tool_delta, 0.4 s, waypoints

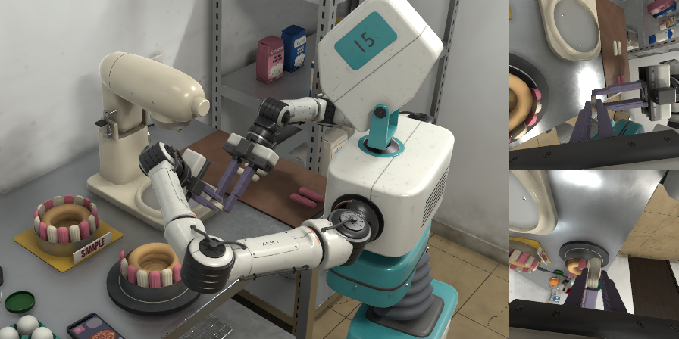R -43 1051 1496, -47 67 -58, 77 0 -63, 28. L -63 1028 1471, 43 74 51, 47 -67 57, 12. Camera 1204, 2 54 84, 100 -3 0

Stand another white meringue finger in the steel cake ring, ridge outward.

R530506451499513476500 L508490491507501480499
